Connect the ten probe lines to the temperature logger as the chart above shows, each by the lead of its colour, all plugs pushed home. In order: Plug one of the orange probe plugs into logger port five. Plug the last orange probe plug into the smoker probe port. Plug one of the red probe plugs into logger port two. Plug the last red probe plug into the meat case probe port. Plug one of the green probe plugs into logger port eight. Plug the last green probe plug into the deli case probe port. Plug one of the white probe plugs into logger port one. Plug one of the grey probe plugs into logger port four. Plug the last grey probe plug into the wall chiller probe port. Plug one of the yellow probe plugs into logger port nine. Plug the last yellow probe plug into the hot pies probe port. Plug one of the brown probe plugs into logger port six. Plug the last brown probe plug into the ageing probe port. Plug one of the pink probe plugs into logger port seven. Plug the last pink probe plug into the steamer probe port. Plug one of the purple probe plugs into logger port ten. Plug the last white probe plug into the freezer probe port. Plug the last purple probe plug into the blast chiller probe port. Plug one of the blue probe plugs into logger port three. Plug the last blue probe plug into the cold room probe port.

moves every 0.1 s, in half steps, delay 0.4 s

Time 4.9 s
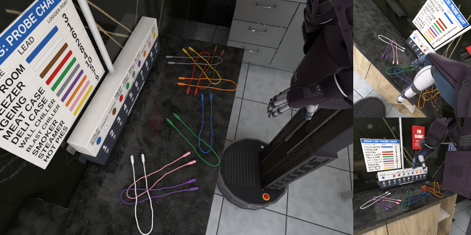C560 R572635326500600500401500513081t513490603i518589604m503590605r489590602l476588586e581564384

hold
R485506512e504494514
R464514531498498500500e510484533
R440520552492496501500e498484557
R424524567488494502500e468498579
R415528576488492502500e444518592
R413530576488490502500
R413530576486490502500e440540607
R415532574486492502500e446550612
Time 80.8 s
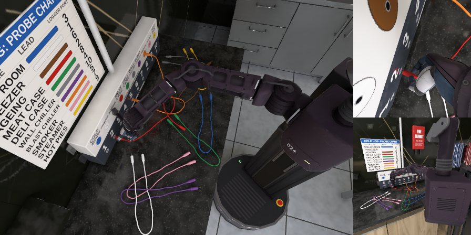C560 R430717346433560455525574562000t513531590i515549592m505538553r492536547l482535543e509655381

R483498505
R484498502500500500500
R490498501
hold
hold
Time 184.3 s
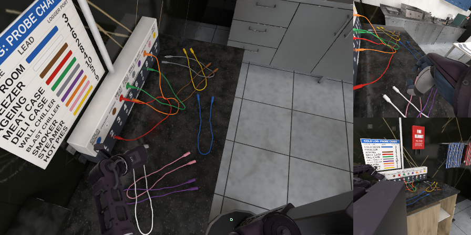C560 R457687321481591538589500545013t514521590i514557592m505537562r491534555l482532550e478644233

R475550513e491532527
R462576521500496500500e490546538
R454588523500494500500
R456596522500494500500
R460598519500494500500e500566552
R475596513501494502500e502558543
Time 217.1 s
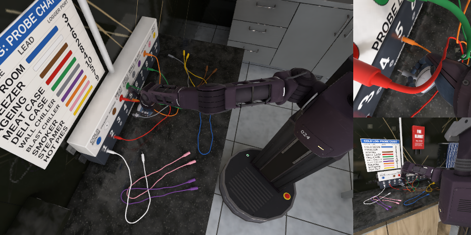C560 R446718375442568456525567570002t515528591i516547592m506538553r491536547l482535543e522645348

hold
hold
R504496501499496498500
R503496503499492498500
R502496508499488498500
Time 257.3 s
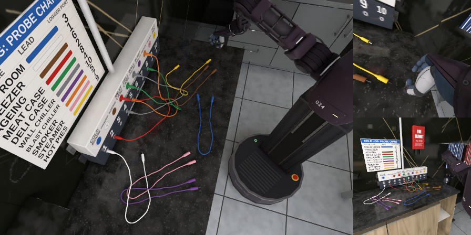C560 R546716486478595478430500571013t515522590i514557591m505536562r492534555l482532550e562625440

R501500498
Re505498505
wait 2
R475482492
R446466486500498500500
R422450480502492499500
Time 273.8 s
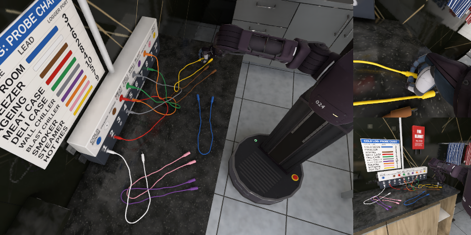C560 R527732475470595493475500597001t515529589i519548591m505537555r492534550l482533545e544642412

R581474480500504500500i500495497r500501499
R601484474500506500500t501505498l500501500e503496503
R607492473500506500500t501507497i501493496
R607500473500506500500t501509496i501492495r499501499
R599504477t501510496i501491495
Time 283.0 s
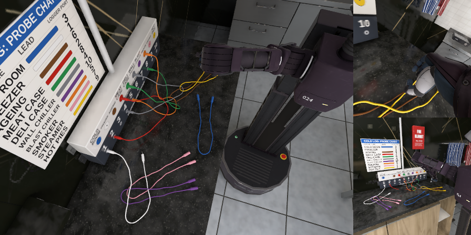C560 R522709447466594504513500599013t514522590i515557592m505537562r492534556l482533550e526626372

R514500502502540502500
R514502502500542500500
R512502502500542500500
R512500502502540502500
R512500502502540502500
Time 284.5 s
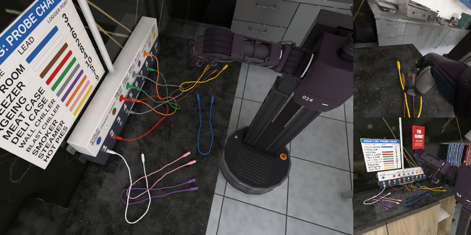C560 R532710451487592536594500535013t514522590i515557592m505537562r492534556l482533550e526620382

R511500504502540500500
R511502504502540500500
R510502504502540500500
R511500504502540500500
R512500502500542500500
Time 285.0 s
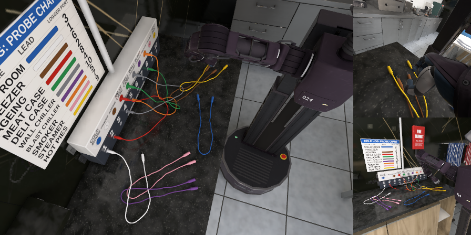C560 R534710452500591540600500500013t514522590i515557592m505537562r492534556l482533550e524622388

R513502504500542500500
R517504505500538500500
R521506508502532498500
R527518509502520500500
R529526511
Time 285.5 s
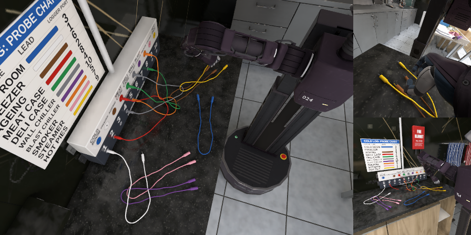C560 R537711453515591539593500464013t514522590i515557592m505537562r492534556l482533550e523626396

R521520506
R510508502
hold
hold
hold
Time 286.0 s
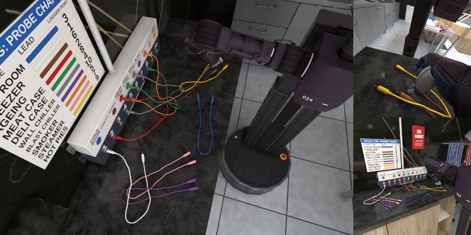C560 R543715456522591536585501447013t514522590i515557592m505537562r492534556l482533550e522630403

hold
R498502520500498500500
R495506542500496500500
R491512561500490500500
R489518565500488500500
R491528551500488500500
R496536534502490500500
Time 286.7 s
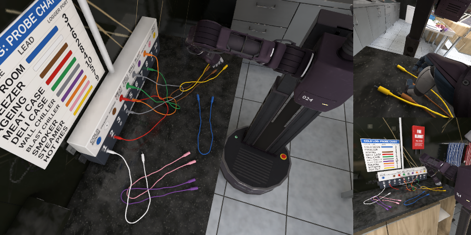C560 R543716457522591536585501448013t514522590i515557592m505537562r492534556l482533550e522631405

R500536514
R499532504
R500518498
hold
hold
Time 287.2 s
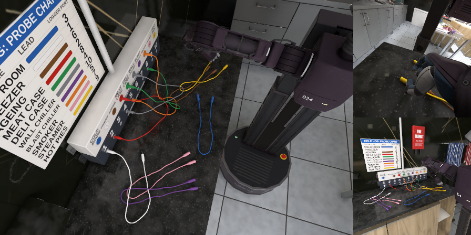C560 R541722471519591537589500455013t514522590i515557592m505537562r492534556l482533550e522639414

hold
hold
hold
hold
R501500496
hold
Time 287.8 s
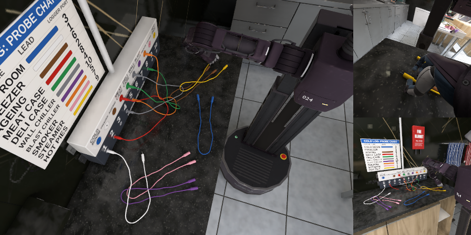C560 R540726472518591538590501456013t514522590i515557592m505537562r492534556l482533550e522642416

R503498496
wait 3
R503510496505498497500
R505520495509498495500
R505526495509498495500
R503522496
R500514498
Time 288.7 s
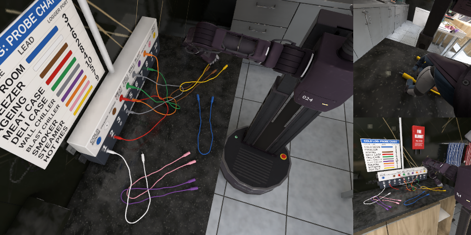C560 R541726471518591538590501456013t514522590i515557592m505537562r492534556l482533550e522642416

hold
hold
hold
hold
R502504498
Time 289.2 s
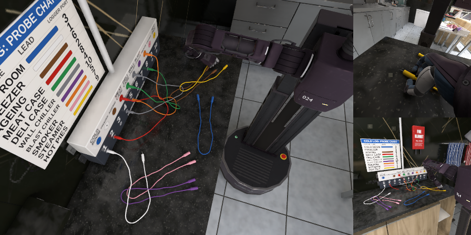C560 R541731471520588543590500457013t514522590i515557592m505537562r492534556l482533549e522645417

R502506498l499500501
hold
Rl499500502
R500506500
hold
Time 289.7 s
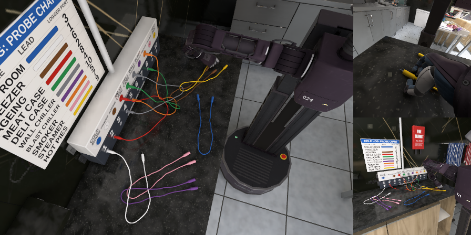C560 R541731471520588542590500457013t514522590i515557592m505537562r492534556l483533549e522645417

hold
R502504500t501503500i500496500l500500502
R502502500t501505500i500495500l500500501
Ri500495500
Ri501495500
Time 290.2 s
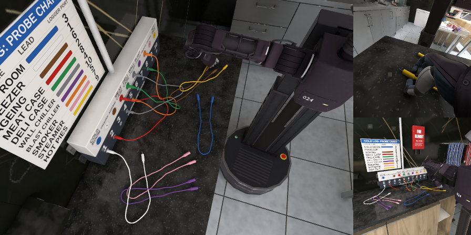C560 R541731471520589542590500457013t514522590i515557592m505537562r492534556l482533549e522645418

Ri501495500
Rt500501500
Rt500502500i500498500
Rt500501500
Rt500506496i501492495m500500499r500500499l500500499
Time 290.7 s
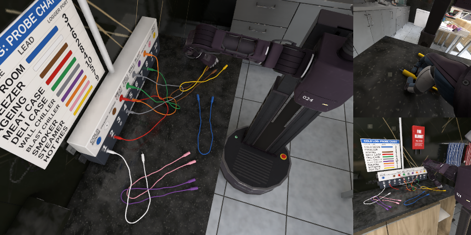C560 R541731471520589542590500457005t515527590i515551592m505537562r492534556l483533549e522645418

Rt501514492i503485490m500500497r500500497l500500498
Rt502516490i504484488
Rt502515492i503486491m500500497r500500498l500500498
Ri503485491m500500497r500500498l500500498
Rt502513493i503486492r500500498
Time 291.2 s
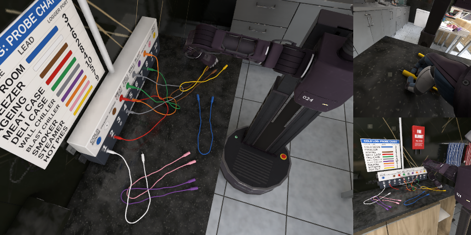C560 R541731471520588542590500457002t515528590i515548591m505537562r492534555l483533549e522645417

Rt502512494i503487493m500500497r500500498l500500498
Rt501511495i502489494r500500498
Rt501509496i502490495m500500498r500500498l500501498
Rt501508496i502491495m500500498r500500498
Rt501507497i501492496r500501498
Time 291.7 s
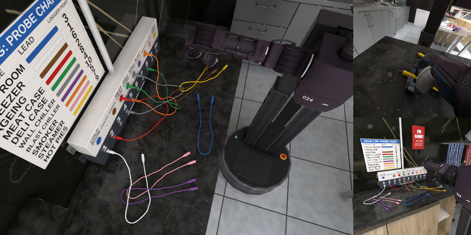C560 R541731471520588543590500457001t515528590i515547591m505537557r492534551l483533545e522645417

Rt501506497i501493496m500501498l500501499
R502498502
R504492511t500505498i501494497r500501499
R510484526500502500500
R515484543500504500500t500503499i500496498
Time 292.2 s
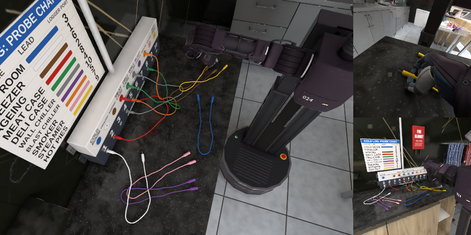C560 R541731471520588543590500457001t515528590i516547592m505537554r492534548l482534543e522645417

R517490556500506500500t500502499i500498499m500500501r499500500l500500501
R517500556500506500500t501502499m500499502r500500501l500500502
R514506547500504500500m500499503r500500502l500499502
R511512528l500499502
R508514512m500500502
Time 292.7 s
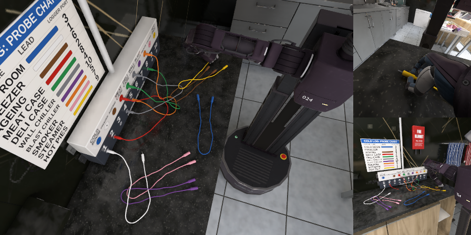C560 R543729478521588542589500455002t514528590i515547592m505538553r492535547l482535543e522646420

R504510501502500500500t501504499i501496499
hold
Rt500505499i501495498m500500499
Rt500506498i501494497m500501498r500500499l500501499
Rm500500498
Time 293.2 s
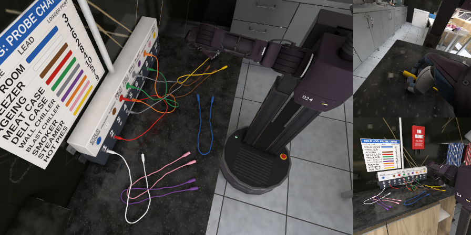C560 R545731486522588542588500453002t515527590i515547591m505537556r492535549l482534545e525651427

Rt500503499i500498499m500499500
Rt500499500i500501500m500499502r500500501l500499501
Rt500497500i500503500r500500501
Rt500495500i500505500
Rt500492501i499510500m500500502r500500502l500500501
